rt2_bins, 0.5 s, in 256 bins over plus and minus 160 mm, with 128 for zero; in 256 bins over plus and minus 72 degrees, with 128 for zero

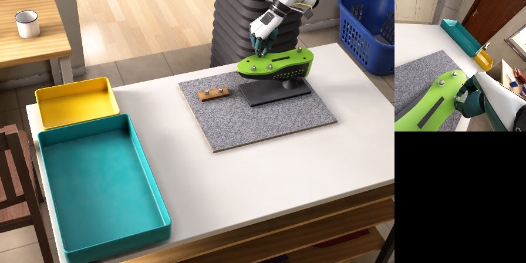R 532 -360 1010, 0 1 -100, 12 -99 -1, 1, tips 15 36 124, 17 58 125, 6 45 63, -10 41 57, -22 42 51. Base. Camera 1707 -1240 2097, -62 34 -71, 45 89 4

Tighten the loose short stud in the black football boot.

0 128 128 128 128 128 123 237 126 117 130 127 140 131 128 128 128 128 128 128 128 128 128 128 128 128
